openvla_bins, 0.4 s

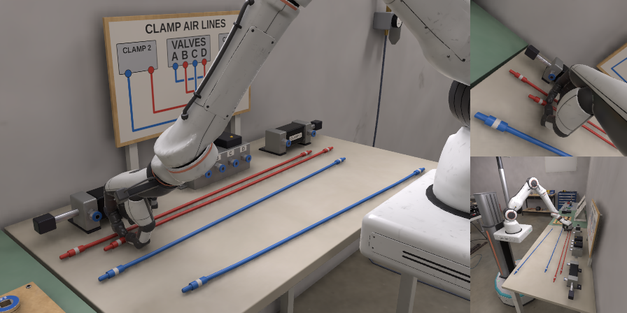R -216 169 920, -11 88 46, -70 -39 59, 0, tips 24 54 154, 27 75 157, 9 61 97, -14 57 86, -30 57 77. Base. Camera 473, -1 -94 -34

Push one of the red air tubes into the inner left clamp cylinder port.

128 126 127 128 129 128 0 128 129 128 128 128 128 128 128 125 128 129 125 127 129 126 128 128 128
